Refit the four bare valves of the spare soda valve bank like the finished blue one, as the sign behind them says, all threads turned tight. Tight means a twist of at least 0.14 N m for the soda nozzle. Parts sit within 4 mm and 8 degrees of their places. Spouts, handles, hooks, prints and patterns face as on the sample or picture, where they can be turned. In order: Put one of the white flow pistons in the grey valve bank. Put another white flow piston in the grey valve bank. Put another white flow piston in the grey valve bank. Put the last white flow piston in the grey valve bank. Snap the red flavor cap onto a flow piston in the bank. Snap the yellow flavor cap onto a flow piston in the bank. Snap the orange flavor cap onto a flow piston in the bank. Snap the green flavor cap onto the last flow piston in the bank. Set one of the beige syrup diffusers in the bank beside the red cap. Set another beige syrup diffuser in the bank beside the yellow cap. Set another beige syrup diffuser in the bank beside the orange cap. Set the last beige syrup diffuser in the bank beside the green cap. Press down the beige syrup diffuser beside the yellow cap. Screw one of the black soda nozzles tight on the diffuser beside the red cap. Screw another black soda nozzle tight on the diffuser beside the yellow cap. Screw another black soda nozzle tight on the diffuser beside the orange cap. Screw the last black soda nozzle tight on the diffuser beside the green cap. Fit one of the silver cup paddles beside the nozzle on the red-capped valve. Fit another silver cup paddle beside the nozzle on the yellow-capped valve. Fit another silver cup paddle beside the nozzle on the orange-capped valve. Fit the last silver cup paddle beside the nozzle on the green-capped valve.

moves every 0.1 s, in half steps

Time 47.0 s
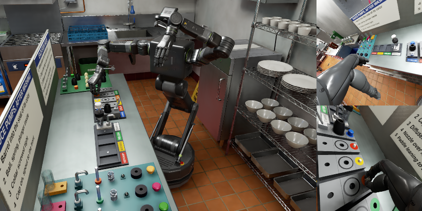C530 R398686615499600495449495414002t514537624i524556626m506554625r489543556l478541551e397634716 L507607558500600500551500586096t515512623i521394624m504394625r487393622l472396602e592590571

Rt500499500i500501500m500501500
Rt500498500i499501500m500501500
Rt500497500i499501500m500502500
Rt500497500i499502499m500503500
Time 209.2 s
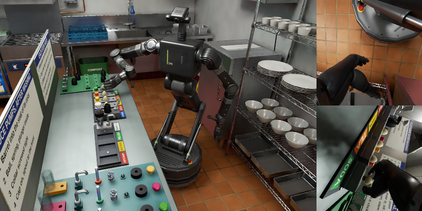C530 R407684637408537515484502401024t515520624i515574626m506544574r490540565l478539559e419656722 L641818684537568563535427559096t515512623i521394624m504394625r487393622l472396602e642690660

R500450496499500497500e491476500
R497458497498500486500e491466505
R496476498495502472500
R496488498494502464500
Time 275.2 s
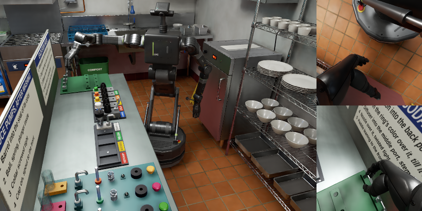C530 R350657653499600501442500418029t515525624i523569625m506569625r490540566l478540560e375628748 L600818776512568572511427567096t515512623i521394624m504394625r487393622l472396602e610690754

R452516476501438503500
R454518477501436503500
R454522477500434504500
R454524477500434504500
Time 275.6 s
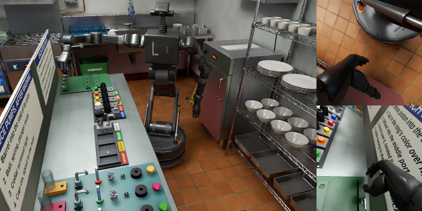C530 R341661649497600501479501402029t515525624i523569625m506569625r490540566l478540560e375625742 L600818777512568572511427567096t515512623i521394624m504394625r487393622l472396602e610690754

R455526477500436504500
R459526479498438505500
R468528483498448505500
R481526489498460504500e512496440
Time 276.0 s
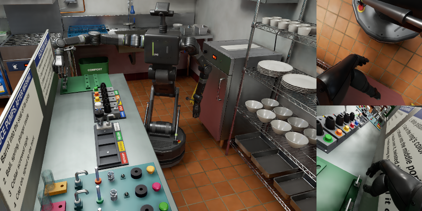C530 R332668645494600499525501403029t515525624i523569625m506569625r490540566l478540560e376621727 L600818776512568572511427567096t515512623i521394624m504394625r487393622l472396602e610690754

R494516495499478502500e508498468
R499504497
hold
hold
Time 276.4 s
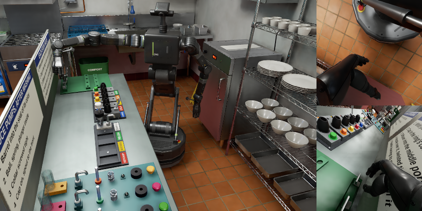C530 R331669645494600498531500405029t515525624i523569625m506569625r490540566l478540560e377620722 L601818776512568572511427567096t515512623i521394624m504394625r487393622l472396602e610691754

R502528501500496500500
R501558503499494502500
R501574503
R503568499
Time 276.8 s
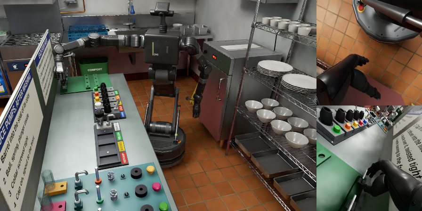C530 R331681646493600498533500406029t515525624i523569625m506569625r490540566l478540560e377624722 L600818776512568572511427567096t515512623i521394624m504394625r487393622l472396602e610691754

R503556499
R503538499
R503520497
hold
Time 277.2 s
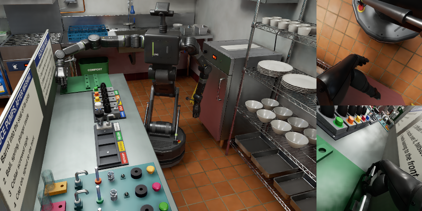C530 R332688646493600498533500406029t515525624i523569625m506569625r490540566l478540560e377627722 L600818776512568572511427567096t515512623i521394624m504394625r487393622l472396602e610690754

hold
Rt500503500i500499500m500498500
Rt500505500i500496500m500496500
Rt500505500m500496500
R501498498t500505500i500496500m500496500
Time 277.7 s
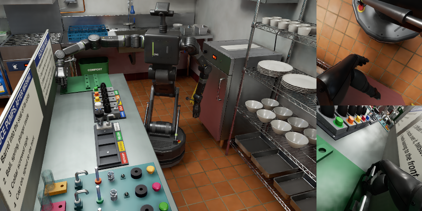C530 R332688646493600498533500406020t515530624i523565625m506565625r490540566l478540560e377627722 L600818776512568572511427567096t515512623i521394624m504394625r487393622l472396602e610690754

Rt500504500i500496500m500496500
Rt500499500i500496500m500496500
Rt500501500i500501500m500499500
Rt501512497i499497499m500496498r500500499l500500499
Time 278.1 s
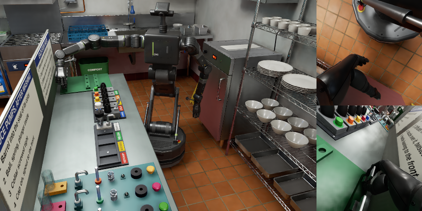C530 R332688646493600498533500406018t515530625i524564625m506563625r490540566l478540560e377627722 L600818776512568572511427567096t515512623i521394624m504394625r487393622l472396602e610690754

Rt502523492i499492497m500492496r500500497l500500497
Rt503529488i498487495m499488494l501500497
R502496496t502526489r500500497
R502482496t502526489i498486495m499487494r500500497l501501498
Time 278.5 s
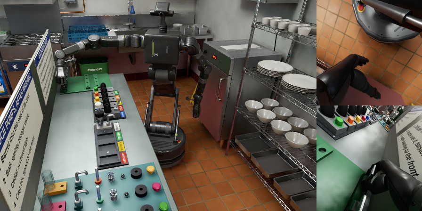C530 R331688646493600498533500406014t516534624i523563625m506562625r490540562l479540556e377627722 L600818776512568572511427567096t515512623i521394624m504394625r487393622l472396602e610690754

R504466495r500500497l501500498
R515448491r500500497l500500498
R528438482i499487496r500500497l500500498
R552438469
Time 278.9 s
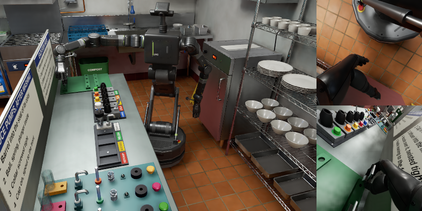C530 R334679644493600497533500406014t516534624i523563625m506562625r490540559l479540554e376624725 L600818777512568572511427567096t515512623i521394624m504394625r487393622l472396602e610690754

R575446455501502498500r500501498l500501498
R588454446
R593462441
R596470438500502500500r499501499l500501499e505478489
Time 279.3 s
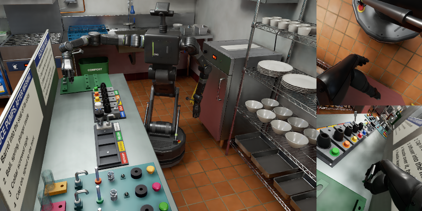C530 R354668632493600498532500405014t516534624i524563625m506562625r490541557l479541552e376621726 L600818776512568572511427567096t515512623i521394624m504394625r487393622l472396602e610691754

R598474439
R600476440
R600480440500502500500r500501499
R598482439
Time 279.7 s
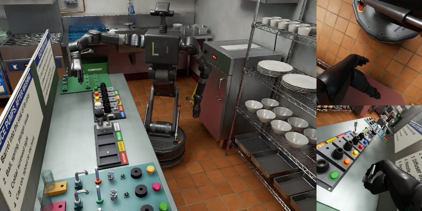C530 R374664620493600498531500405014t516534624i524563625m506562625r490542556l478542551e378617720 L601818776512568572511427567096t515512623i521394624m504394625r487393622l472396602e610690754

R598484439e517474453
R601488438e522468446
R601488438500502500500
R599490437
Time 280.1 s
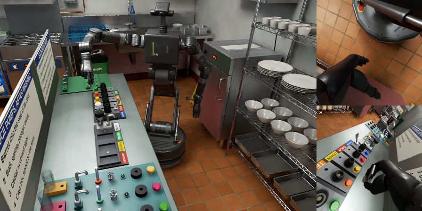C530 R395661608493600498530500405014t516534624i524563625m506562625r490542556l478542551e382611710 L601818776512568572511427567096t515512623i521394624m504394625r487393622l472396602e610690754

R601492438500502500500
R598492439e542472438
R598494439500502500500
R599496437
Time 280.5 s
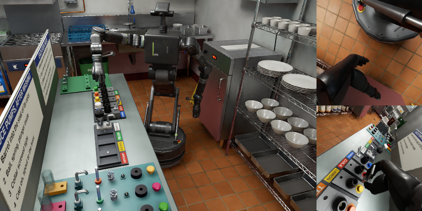C530 R415660595493600498529500404014t516534624i524563625m506562625r490542556l478542551e391606696 L600818776512568572511427567096t515512623i521394624m504394625r487393622l472396602e610691754

R598502439500502500500
R592514443e558492436
R580530451498502499500e554496443
R546558471e530516463
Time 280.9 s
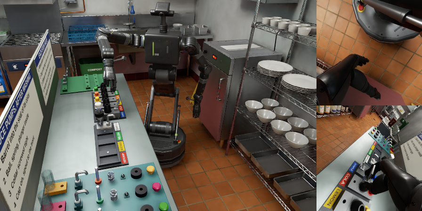C530 R434665584493600498528500404014t516534624i524563625m506562625r490542556l478542551e403604682 L601818776512568572511427567096t515512623i521394624m504394625r487393622l472396602e610690754

R515580487e509532480
R496574498
R496556500500500500500
R498528499
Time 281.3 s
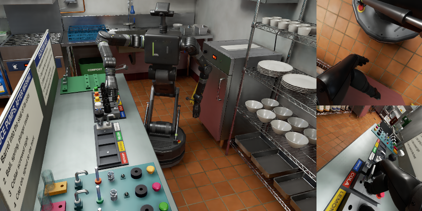C530 R434679584493600498528500404014t516534624i524563625m506562625r490542556l478542551e404610679 L600818776512568572511427567096t515512623i521394624m504394625r487393622l472396602e610691754

hold
hold
hold
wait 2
R498500499
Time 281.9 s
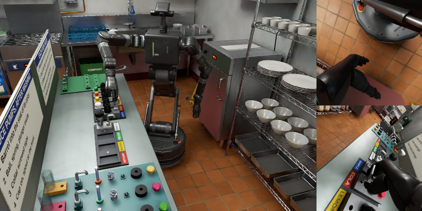C530 R434679584493600498528500404014t516534624i524563625m506562625r490542556l478542551e404611679 L601818776512568572511427567096t515512623i521394624m504394625r487393622l472396602e610690754

R496502498
hold
R498500499
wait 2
R500504500501496498500t501525490i498486495r500501500
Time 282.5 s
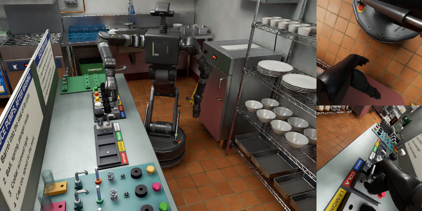C530 R434679584493600498528500404014t516534624i524563625m506562625r490542556l478542551e404611679 L601818776512568572511427567096t515512623i521394624m504394625r487393622l472396602e610691754

R500510500501494498500
R498516499501494498500
R498518499
R498522499
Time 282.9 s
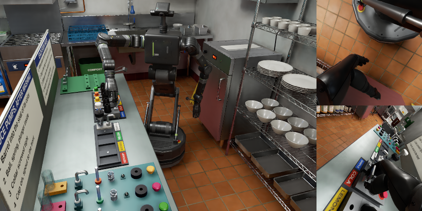C530 R434682584495600498531500405014t515533624i524563625m506562625r490543556l478542551e403614679 L601818776512568572511427567096t515512623i521394624m504394625r487393622l472396602e610691754

R500526500
R498518499
hold
hold
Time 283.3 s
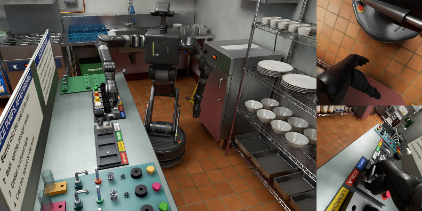C530 R434685584495600498531500405014t515533624i524563625m506562625r490543556l478542551e403615678 L601818776512568572511427567096t515512623i521394624m504394625r487393622l472396602e610690754

R498514499t503528488i498486495m499486494
R496522500t503529487i497485494
R495530502t503530487
R495536502m500485494
